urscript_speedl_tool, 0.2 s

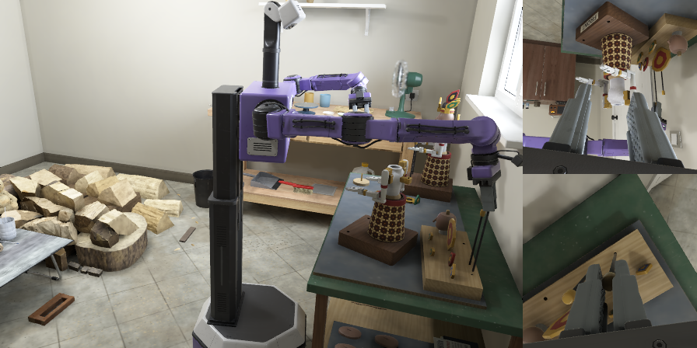R 655 467 1073, 21 96 -17, -66 1 -75, 12. L 438 372 1753, -2 63 -77, 98 -15 -14, 36. Base. Camera 750, 1 34 94, 100 -3 0

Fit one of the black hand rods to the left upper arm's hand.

speedl(in_tool([0.028, 0.053, -0.224, -0.11, 0.01, 0.34]), a=5) # right
rq_move(255) # right
speedl(in_tool([0.000, 0.000, 0.000, 0.00, 0.00, 0.00]), a=5) # left
rq_move(158) # left
set_base([0.000, 0.000, 0.00])
